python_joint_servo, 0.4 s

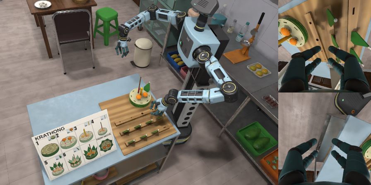R joints 70 55 -84 88 -94 72 86, 516 -262 953, 5 17 -98, -59 80 11, 36, tips 19 -26 131, 19 26 131, -19 26 131, -19 -26 131. L joints 52 100 -80 126 -98 41 121, 379 352 965, 32 -23 -92, -2 97 -25, 18, tips 19 17 131, 19 -17 131, -19 -17 131, -19 17 131. Torso joints 800. Base. Camera 749 1115 2076, -20 -63 -75, -98 18 11
right.servo_j([1.223, 0.955, -1.459, 1.544, -1.648, 1.259, 1.509])
right.gripper.move(0.036)
right.move_thumb(0.019, -0.026, 0.131)
right.move_index(0.019, 0.026, 0.131)
right.move_middle(-0.019, 0.026, 0.131)
right.move_ring(-0.019, -0.026, 0.131)
left.servo_j([0.916, 1.751, -1.403, 2.208, -1.718, 0.720, 2.110])
left.gripper.move(0.018)
left.move_thumb(0.019, 0.017, 0.131)
left.move_index(0.019, -0.017, 0.131)
left.move_middle(-0.019, -0.017, 0.131)
left.move_ring(-0.019, 0.017, 0.131)
torso.move(0.800)
base.move(0.000, 0.000, 0.000)

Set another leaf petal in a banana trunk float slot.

right.servo_j([1.221, 0.952, -1.460, 1.540, -1.650, 1.258, 1.508])
right.move_middle(-0.019, 0.025, 0.131)
right.move_ring(-0.019, -0.025, 0.131)
left.servo_j([1.026, 1.843, -1.679, 1.851, -1.031, 0.564, 1.484])
torso.move(0.801)
